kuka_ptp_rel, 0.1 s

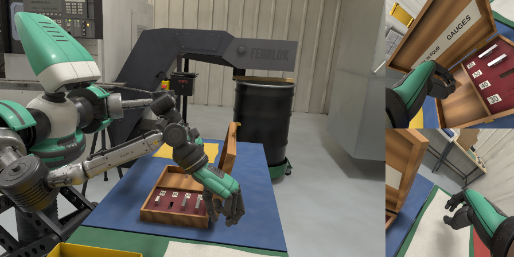R joints 94 34 -55 68 56 -76 21, 730 -224 960, 4 1 -100, 100 9 5, 17, tips 15 31 124, 24 62 125, 6 63 125, -10 40 66, -22 39 59. L joints 111 30 -83 103 64 -99 78, 556 62 947, -8 8 -99, -98 -20 6, 4, tips 15 -36 124, 23 -55 126, 6 -55 125, -10 -43 56, -22 -41 51. Torso joints 154. Base. Camera 843 -850 1344, -28 92 -27, 95 31 5

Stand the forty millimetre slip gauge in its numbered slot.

R: PTP_REL {A1 0.00, A2 -0.04, A3 -0.01, A4 -0.05, A5 -0.01, A6 0.01, A7 -0.01}
R: GRIP(16.3)
L: PTP_REL {A1 0.34, A2 -4.38, A3 -0.37, A4 -3.38, A5 0.22, A6 -0.32, A7 0.91}
L: GRIP(0.0)
